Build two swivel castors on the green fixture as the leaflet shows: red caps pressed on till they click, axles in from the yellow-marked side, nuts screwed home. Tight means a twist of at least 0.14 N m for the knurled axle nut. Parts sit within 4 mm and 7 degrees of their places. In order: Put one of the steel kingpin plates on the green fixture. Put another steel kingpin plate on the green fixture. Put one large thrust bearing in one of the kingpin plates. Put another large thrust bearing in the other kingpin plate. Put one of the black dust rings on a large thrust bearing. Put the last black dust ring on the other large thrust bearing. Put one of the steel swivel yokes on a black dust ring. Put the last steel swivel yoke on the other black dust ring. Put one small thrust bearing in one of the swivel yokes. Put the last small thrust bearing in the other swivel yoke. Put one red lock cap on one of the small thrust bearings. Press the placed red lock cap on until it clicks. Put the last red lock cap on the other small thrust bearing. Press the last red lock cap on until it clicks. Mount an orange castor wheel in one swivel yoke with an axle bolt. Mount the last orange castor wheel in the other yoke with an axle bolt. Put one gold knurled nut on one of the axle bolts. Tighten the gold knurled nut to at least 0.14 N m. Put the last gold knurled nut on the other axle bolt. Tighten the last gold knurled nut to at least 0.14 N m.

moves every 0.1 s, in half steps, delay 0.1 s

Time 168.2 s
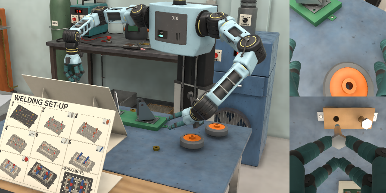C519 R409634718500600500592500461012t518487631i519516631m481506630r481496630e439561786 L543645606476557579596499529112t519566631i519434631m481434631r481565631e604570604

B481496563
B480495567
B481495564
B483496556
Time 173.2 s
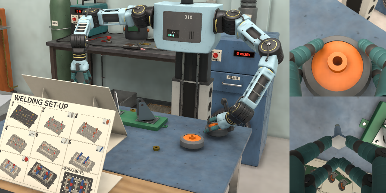C519 R423634686500600500600500492012t518487631i519516631m481506630r481496630e430561761 L579661630472558577594500535036t519531632i519479631m481445632r481554631e631579634

Lm500513499r500488499
Lm500515499r500486499
Rt500514494i500475488 Lm500517499r500483500
Lm500519500r500481501
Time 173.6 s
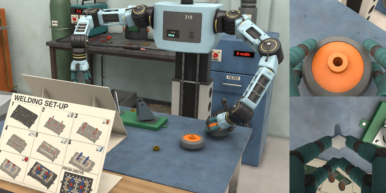C519 R423634686500600500600500492012t518487631i519516631m481506630r481496630e430561761 L579661630472558577594500535068t519544631i519460632m481445630r481556630e631579634

Lm500521500r500480501
Lm500523501r500478501
R505498505499500496500 L500496502m500524500r500476500
R513498510498502486500 L500492502m500526500r500474500
R525500521496504470500 L498482502498500502500m500528500r500472500
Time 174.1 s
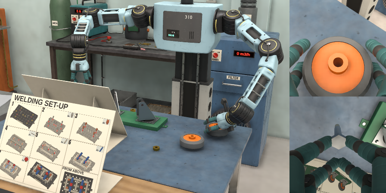C519 R423634687500600500600500492012t518487631i519516631m481506630r481496630e430561761 L579661630472558577594500535075t519546631i519455631m481445629r481555629e631579634

R538502531492506453500 L496470502499504504500m500529500r500470500
R554502542490510437500 L487458506498512512500m500531500r500468500
R565502548488512425500 L475452509495522521500m500533500r500467499
R573504551485518417500 L459450511490534534500m500534500r500465499
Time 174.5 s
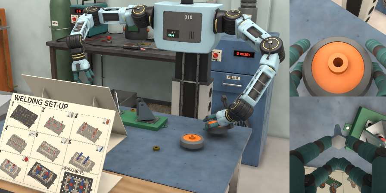C519 R429635691523597497597477489012t518487631i519515631m481506630r481496630e431559765 L578657631472558577595503532075t519546631i519455631m481446629r481555629e633577634

R575504553483524415500 L443454515487546544500m500536500r500463499
R577506551481530416500 L432456519485556554500m500538499r500461498
R581508550480536418500 L426458519483560559500m500539498r500459498
R582510546478542420500 L422460522483562561500m500540497r500458497
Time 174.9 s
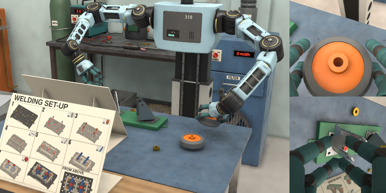C519 R442635699563576484574435482012t518487631i519515631m481506630r481496630e433555769 L570649633478557579596526509075t519546631i519455631m481446630r481555629e630576632

R586514542476548424500 L424462522484564563500m500542497r500456497
R589516533477554428500 L424460524484564563500m500543496r500454496
R592520525479560432500 L424460524484564563500m500545496r500452495
R592522513482564436500 L424460524484562563500m500546495r500451494
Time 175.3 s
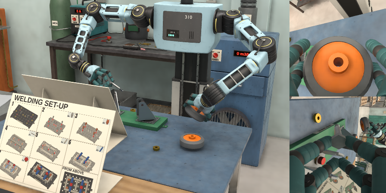C519 R457636705582539458533408479012t518487631i519515631m481506630r481496630e434555771 L557643636487559580578556472075t519546631i519455631m481446630r481555629e622576630

R593526500486566439500 L424460522484562563500m500547494r500449493e444492487
R591530484493570442500 L424460522484562563500m500549493
R585534467501572445500 L422460522481564561500m500550493
R575536452508572449500 L422458524481564561500
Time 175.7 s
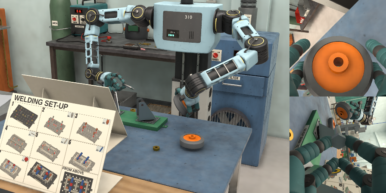C519 R472640704569506428491402484012t518487631i519515631m481506630r481496630e433564769 L544637640494563577538573443075t519546631i519455631m481446630r481555630e613576627

R565536437510570454500 L425458526481564561500
R552532433513560462500e513584462 L427458525484564563500
R542524434513548472500e514568468 L426460523484564563500
R529516442510532483500 L424460524484562563500
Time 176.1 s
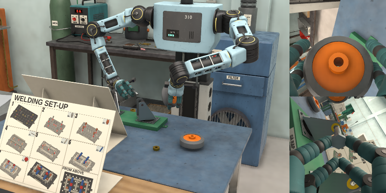C519 R482645695535495407459409490012t518487631i519515631m481506630r481496630e435579763 L531630643499570572487571431075t519546631i519455631m481447630r481555630e603574626

R521508457505518491500 L422460524482562563500
R513502472501508496500 L422462524482562563500
L422464524482562563500
L422470524481562561500
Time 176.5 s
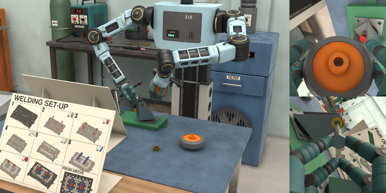C519 R485647686521496402451413493012t518487631i519515631m481506630r481496630e436586760 L518624647498576565440551438075t519546631i519454631m481447630r481555630e593573627

L422474524479560561500
R502498500 L428484523481556557500
L438496518484548548500
L453514514486536536500
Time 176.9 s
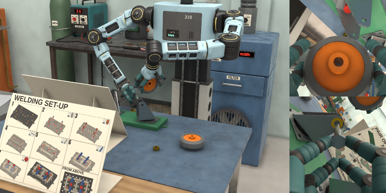C519 R485647686521496402451413493012t518487631i519515631m481506630r481496630e436586759 L504620650492582557410519462075t519546631i519454631m481447630r481555630e584572628

L471534510491522525500
L487550506496512515500
L496560502
L500562500
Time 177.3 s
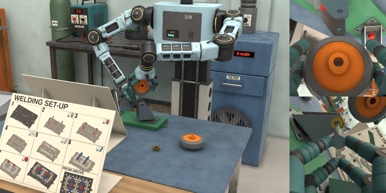C519 R485647685521496402451413493012t518487631i519515631m481506630r481496630e436586759 L497624652488583554403501477075t519546631i519454631m481447630r481555630e580575630

L502558500
L502548502
L504536501
L504524501
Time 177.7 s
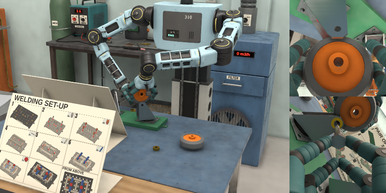C519 R485647685521496402451413493012t518487631i519515631m481506630r481496630e436586759 L497634652488583554402500478075t519546631i519454631m481447630r481555630e579579632

hold
hold
hold
hold
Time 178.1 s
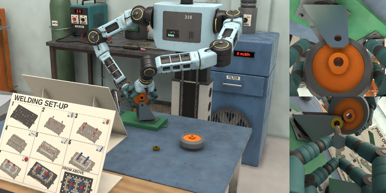C519 R485647685521496402451413493012t518487631i519515631m481506630r481496630e436586759 L497638652488583554402500478075t519546631i519454631m481447630r481555630e579580633

hold
L504500499506500501500
L504504499510500503500
L504508499517498504500
L504510501517498504500
L504510501
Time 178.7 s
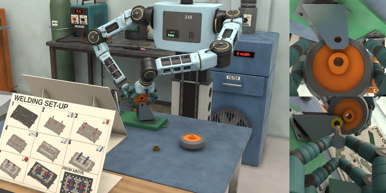C519 R485647685521496402451413493012t518487631i519515631m481506630r481496630e436586759 L497638652487580558402500478075t519546631i519454631m481447630r481555630e579582633

L504508499
L504506498502500502500
L504504498500500500500
L504502498496500499500
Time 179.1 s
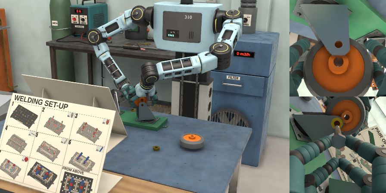C519 R485647685521496402451413493012t518487631i519515631m481506630r481496630e436586759 L497640652485577562403500477075t519546631i519454631m481447630r481555630e579584634

L502502498490500499500
L502504500486500498500
L502506500488500498500
L504510501492500497500
